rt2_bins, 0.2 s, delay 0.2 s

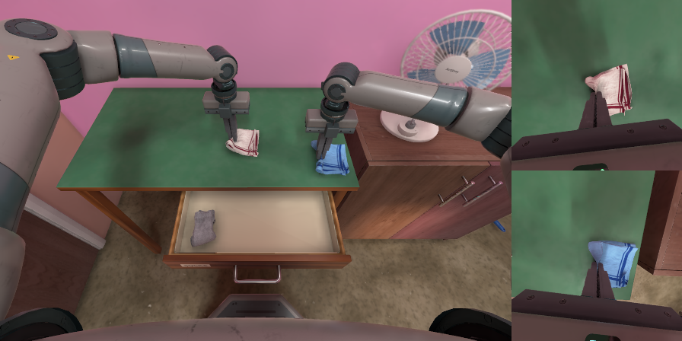R 603 -209 132, 0 -4 -100, -8 -100 4, 3. L 678 78 133, 0 -4 -100, -7 -100 4, 3. Base. Head 0 54. Camera 130 -1 708, 58 0 -82, 0 -100 0

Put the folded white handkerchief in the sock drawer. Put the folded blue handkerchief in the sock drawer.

0 120 122 156 128 128 128 250 120 123 155 128 128 128 245 128 128 128 128 128
